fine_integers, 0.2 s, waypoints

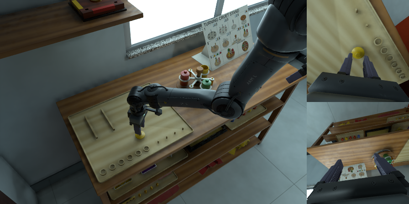R 287 -158 272, 40 14 -91, -34 94 0, 94. L 309 550 65, 0 0 -100, -85 52 0, 34. Base. Camera -324 625 923, 67 -15 -73, -22 -98 0
28688,-15803,27218,-4657,26715,1045,9400,30885,54956,6518,15381,-27369,10,3394,0,0,0

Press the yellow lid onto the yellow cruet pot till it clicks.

28700,-15807,27220,-4657,26715,1044,9400,30909,55053,5118,15410,-27336,-19,3394,2,-11,1
